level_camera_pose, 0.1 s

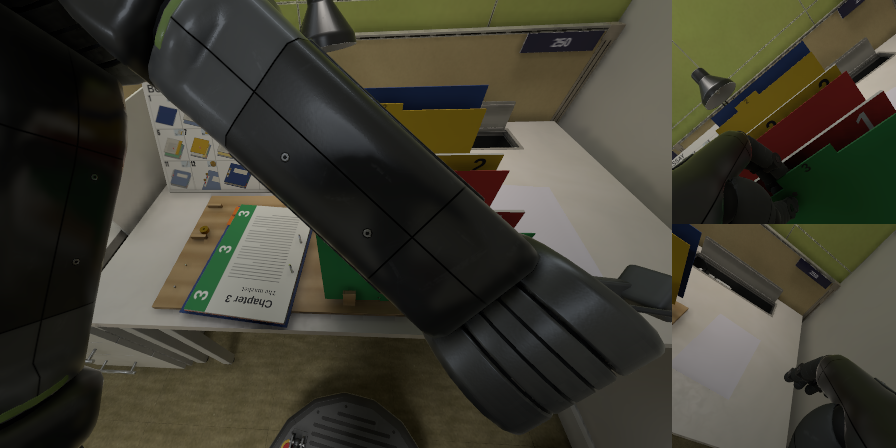R 527 114 94, 0 100 0, 22 0 98, 96, tips 15 -12 123, 21 106 124, 4 106 125, -13 107 122, -28 104 102. L 107 277 206, 2 94 35, -4 35 -94, 0, tips 15 -41 123, 24 -53 125, 6 -53 124, -10 -40 59, -21 -40 53. Base. Head 13 40. Camera 497, -3 76 65, 100 4 0
R632528273500600500522500598096t500500500i500500500m500500500r500500500l500500500 L527569301502594535496535406000t500500500i500500500m500500500r500500500l500500500 B500500500 E500500

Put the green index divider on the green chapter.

L525565302501599517495517402000t502484493i498509496m499507496r500499498l500499499
